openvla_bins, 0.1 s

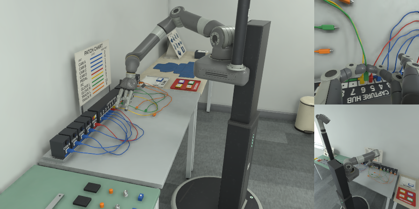R -190 1 1855, -14 97 20, -24 16 -96, 0, tips 0 -13 158, 30 96 176, 0 8 160, -30 96 176. Base. Camera 820, 1 -92 -40

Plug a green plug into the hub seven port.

123 128 137 128 128 128 0 128 128 128 128 128 128 128 128 128 128 128 128 128 128 128
